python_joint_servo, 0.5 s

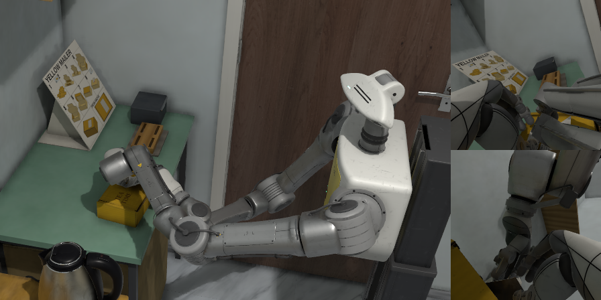R joints 27 10 -43 83 -80 -79 74, 685 -141 108, 70 -62 -35, 42 -3 91, 20, tips 15 30 134, 26 67 136, 7 67 135, -11 44 71. L joints 67 12 -48 63 80 -48 -14, 747 -165 85, -4 -37 -93, -45 84 -31, 21, tips 16 -32 133, 25 -70 135, 7 -70 135, -11 -44 71. Torso joints 617. Base. Camera 273 1370 1347, 9 -81 -58, -98 -16 8
right.servo_j([0.463, 0.170, -0.744, 1.450, -1.399, -1.387, 1.290])
right.gripper.move(0.020)
right.move_thumb(0.015, 0.030, 0.134)
right.move_index(0.026, 0.067, 0.136)
right.move_middle(0.007, 0.067, 0.135)
right.move_ring(-0.011, 0.044, 0.071)
left.servo_j([1.166, 0.212, -0.836, 1.100, 1.399, -0.831, -0.248])
left.gripper.move(0.021)
left.move_thumb(0.016, -0.032, 0.133)
left.move_index(0.025, -0.070, 0.135)
left.move_middle(0.007, -0.070, 0.135)
left.move_ring(-0.011, -0.044, 0.071)
torso.move(0.617)
base.move(0.000, 0.000, 0.000)

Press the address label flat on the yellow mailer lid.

right.servo_j([0.457, 0.168, -0.745, 1.470, -1.399, -1.392, 1.269])
right.gripper.move(0.002)
right.move_thumb(0.018, 0.041, 0.132)
right.move_middle(0.007, 0.066, 0.135)
left.servo_j([1.153, 0.202, -0.835, 1.075, 1.411, -0.821, -0.282])
left.gripper.move(0.044)
left.move_thumb(0.012, -0.009, 0.135)
left.move_index(0.026, -0.070, 0.136)
left.move_middle(0.007, -0.070, 0.136)
left.move_ring(-0.011, -0.044, 0.072)
